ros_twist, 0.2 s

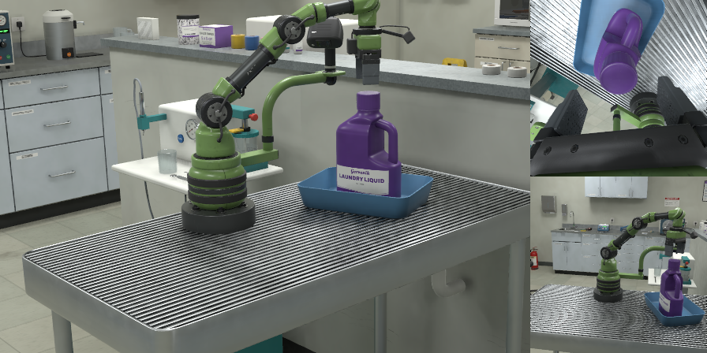R 160 349 330, 0 0 -100, 80 -61 0, 94. Camera 1646 -1213 649, -75 62 -25, 64 76 -3

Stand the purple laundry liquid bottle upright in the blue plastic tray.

twist: {linear: {x: -0.002, y: 0.000, z: 0.039}, angular: {x: 0.00, y: 0.00, z: 0.00}}
gripper: {position: 0.094}
